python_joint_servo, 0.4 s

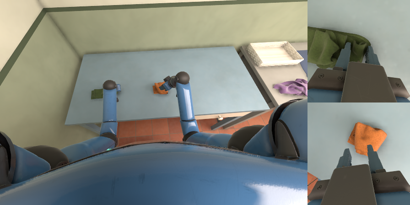R joints -4 6 112 17 -92 -29, 544 -117 914, 41 32 -85, 61 -79 0, 40. L joints 0 11 90 -8 -73 3, 610 248 822, 48 13 -87, 8 -99 -11, 38. Torso joints 676. Base. Camera 91 -6 1581, 44 -4 -89, -9 -100 0
right.servo_j([-0.075, 0.113, 1.961, 0.291, -1.600, -0.501])
right.gripper.move(0.040)
left.servo_j([0.008, 0.193, 1.573, -0.136, -1.267, 0.047])
left.gripper.move(0.038)
torso.move(0.676)
base.move(0.000, 0.000, 0.000)

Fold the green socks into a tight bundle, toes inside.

right.servo_j([-0.075, 0.115, 1.958, 0.291, -1.600, -0.501])
left.servo_j([-0.019, 0.199, 1.550, -0.227, -1.267, 0.058])
left.gripper.move(0.018)
